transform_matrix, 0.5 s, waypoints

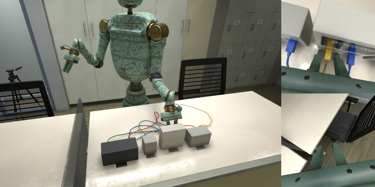R 458 -261 273, 64 0 -77, 0 -100 1, 27. L 345 544 46, 36 43 -83, 77 -64 0, 29. Base. Camera 1019 817 685, -70 -53 -48, -60 80 0
right matrix: 0.769 0.003 0.640 0.458 0.006 -1.000 -0.004 -0.261 0.640 0.007 -0.769 0.273; gripper: 0.027
left matrix: 0.529 0.770 0.357 0.345 0.636 -0.638 0.434 0.544 0.562 -0.003 -0.827 0.046; gripper: 0.029
base: 0.000 0.000 0.000

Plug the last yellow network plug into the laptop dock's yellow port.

right matrix: 0.769 0.003 0.640 0.457 0.006 -1.000 -0.004 -0.261 0.640 0.007 -0.769 0.274
left matrix: 0.550 0.741 0.384 0.340 0.606 -0.671 0.427 0.542 0.574 -0.003 -0.819 0.064; gripper: 0.026
